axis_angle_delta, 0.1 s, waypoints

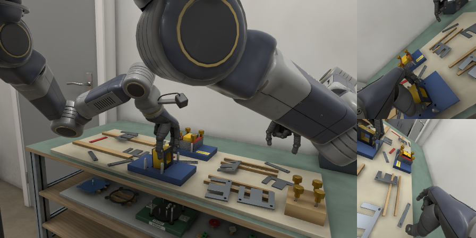R 610 -303 91, 0 0 -100, 44 90 0, 46, tips 15 5 124, 15 89 125, 6 44 74, -10 40 66, -21 39 60. L 392 -10 79, -1 0 -100, -100 2 1, 49, tips 16 -11 124, 24 -75 126, 6 -75 125, -10 -43 56, -22 -42 51. Base. Camera -166 -335 329, 86 45 -23, 47 -88 4

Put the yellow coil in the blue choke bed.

right position: 0.0 0.0 0.0; rotation: -0.89 -0.45 -0.06 0.1; gripper: 4.6; thumb: 0.0 0.0 0.0; index: 0.0 0.0 0.0; middle: 0.0 0.0 0.0; ring: 0.0 0.0 0.0; little: 0.1 0.0 0.0
left position: 0.0 0.2 0.2; rotation: -0.81 0.16 0.56 0.4; gripper: 3.5; thumb: 0.1 -2.4 -0.3; index: -0.2 1.2 -0.2; middle: 0.0 1.1 -0.3; ring: 0.0 0.1 0.0; little: 0.1 0.1 0.1
base: 0.0 0.0 0.0
